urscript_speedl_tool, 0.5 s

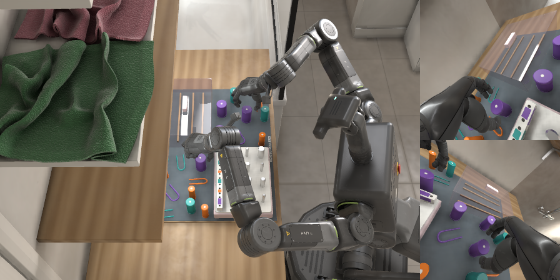R 92 1381 1060, 0 100 0, -94 0 35, 49, tips 15 15 124, 24 79 126, 6 79 125, -10 40 66, -21 39 60. L -75 1382 858, 0 100 0, 86 0 -51, 52, tips 15 -14 125, 24 -84 126, 6 -80 125, -10 -40 66, -21 -39 60. Base. Camera 2328, -3 83 55, 100 3 0

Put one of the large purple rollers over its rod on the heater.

speedl(in_tool([0.000, 0.000, -0.001, 0.00, 0.00, 0.00]), a=5) # right
rq_move(123) # right
set_thumb([0.000, 0.000, 0.000]) # right
set_index([0.000, 0.000, 0.000]) # right
set_middle([0.000, 0.000, 0.000]) # right
set_ring([0.000, 0.000, 0.000]) # right
set_little([0.000, 0.000, 0.000]) # right
speedl(in_tool([0.003, 0.002, 0.036, -0.01, 0.01, 0.02]), a=5) # left
rq_move(140) # left
set_thumb([0.000, -0.008, -0.001]) # left
set_index([0.000, 0.008, -0.001]) # left
set_middle([0.001, 0.004, 0.000]) # left
set_ring([0.000, 0.000, -0.002]) # left
set_little([0.001, -0.001, -0.003]) # left
set_base([0.000, 0.000, 0.000])
